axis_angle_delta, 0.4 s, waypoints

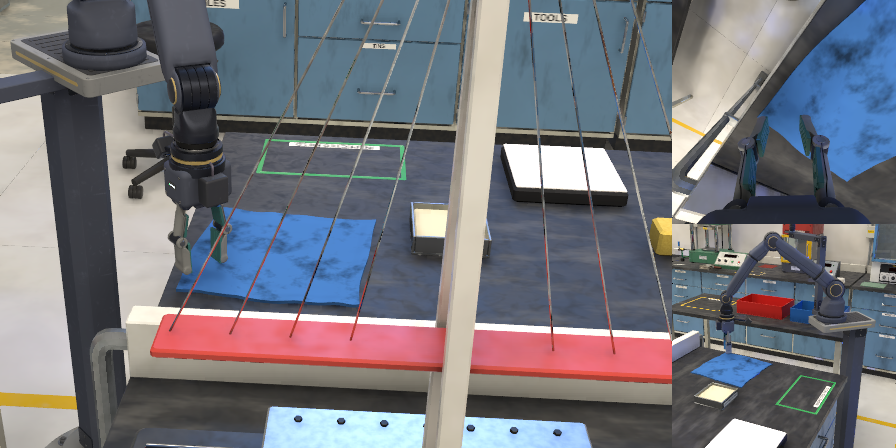R 545 -126 861, 0 0 -100, 8 100 0, 40. Camera 1433 -734 1467, -64 61 -46, 68 74 3

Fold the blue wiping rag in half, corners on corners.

position: 0.3 -0.6 -0.8; rotation: -0.99 -0.14 0.00 0.5
